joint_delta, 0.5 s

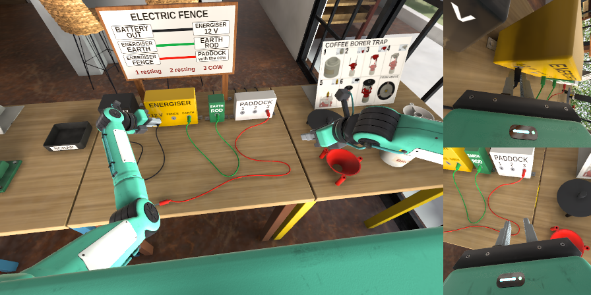R joints 61 82 -78 131 -130 49 42, 512 -336 204, 59 20 -78, 34 -94 1, 29. L joints 35 -9 26 70 25 -78 171, 771 204 56, 53 -55 -64, 2 -75 66, 14. Torso joints 709. Base. Camera 126 -10 692, 60 -7 -80, -11 -99 0

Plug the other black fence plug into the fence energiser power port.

R501495500493503501496500 L524508502453501523491486 B500500500
